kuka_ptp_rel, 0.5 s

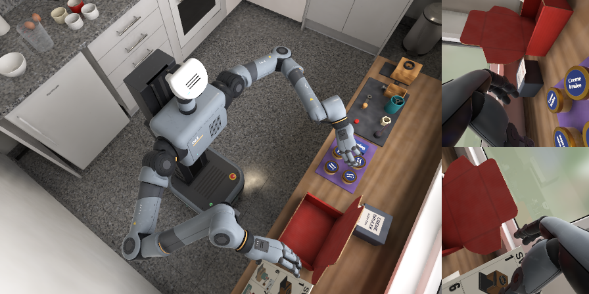R joints 39 71 -13 126 53 -69 16, 606 -242 274, 50 -17 -85, 77 53 35, 96, tips 17 -13 122, 29 106 123, 6 107 125, -18 107 121. L joints 20 78 -17 119 63 -36 -30, 641 299 137, 69 19 -70, -42 89 -18, 69, tips 17 -4 123, 28 -90 125, 6 -90 125, -13 -40 67. Torso joints 534. Base. Camera 536 -339 1175, -31 30 -90, 79 61 -6

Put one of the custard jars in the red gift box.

R: PTP_REL {A1 4.34, A2 3.67, A3 2.56, A4 -3.21, A5 22.78, A6 -16.55, A7 -2.94}
L: PTP_REL {A1 10.73, A2 -2.85, A3 -6.23, A4 -3.31, A5 20.74, A6 -19.41, A7 0.35}
L: GRIP(69.7)
